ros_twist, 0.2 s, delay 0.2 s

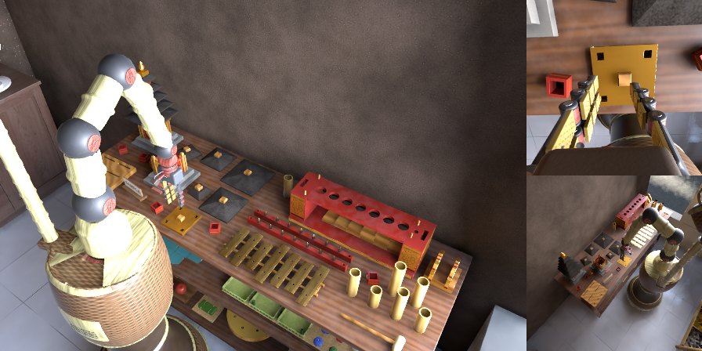R 412 -9 110, 0 1 -100, -21 -98 -1, 44. Base. Camera -657 -854 1422, 68 29 -67, 37 -93 -2

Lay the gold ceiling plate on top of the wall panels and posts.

twist: {linear: {x: 0.001, y: -0.004, z: -0.011}, angular: {x: 0.00, y: 0.00, z: 0.00}}
gripper: {position: 0.044}
cmd_vel: {linear: {x: 0.000, y: 0.000}, angular: {z: 0.00}}
